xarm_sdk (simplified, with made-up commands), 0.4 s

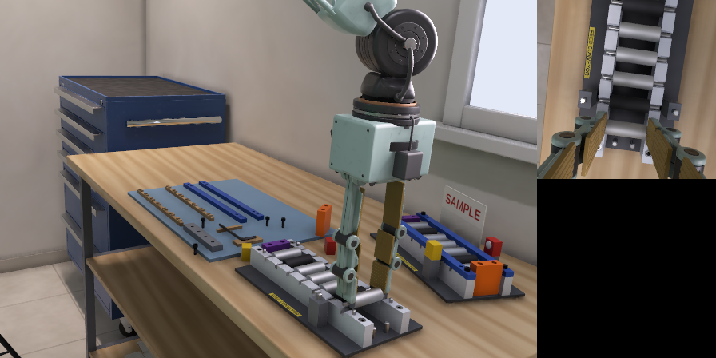R 956 -447 81, 0 1 -100, 100 -1 0, 55. Base. Camera 421 -951 429, 55 79 -27, 83 -56 6
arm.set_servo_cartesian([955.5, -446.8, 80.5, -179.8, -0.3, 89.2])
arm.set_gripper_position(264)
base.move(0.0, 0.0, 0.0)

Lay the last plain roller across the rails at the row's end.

arm.set_servo_cartesian([955.6, -446.8, 68.5, -180.0, -0.3, 89.2])
arm.set_gripper_position(213)
base.move(0.0, 0.1, 0.0)
